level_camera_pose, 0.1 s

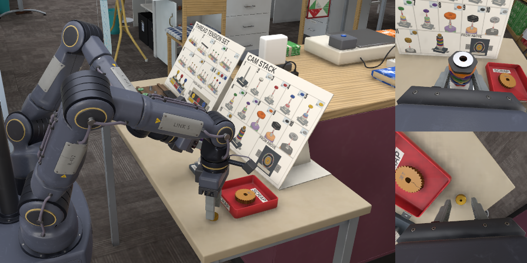R 48 690 935, 0 100 0, -30 0 -95, 46. L 39 628 1155, 79 50 36, 41 0 -91, 47. Base. Camera 723, 1 45 89, 100 -1 0
R512672484500600500470500405046 L510657539579550536541500409047 B500500500

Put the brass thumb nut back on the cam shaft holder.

L510659539579550536541500409037
